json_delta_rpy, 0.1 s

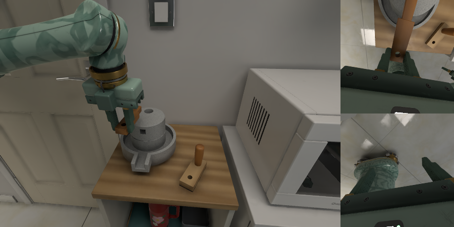R 422 -288 605, -23 0 -97, 0 -100 0, 110. L 438 323 1001, 11 5 -99, 35 -94 -1, 29. Base. Head 32 30. Camera 220 48 1231, 73 46 -51, 53 -85 0

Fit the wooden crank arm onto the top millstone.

{"left": {"position": {"x": -6.3, "y": -9.6, "z": -17.3}, "rotation": {"roll": 0.0, "pitch": -0.1, "yaw": 1.4}, "grip": 0.00}}
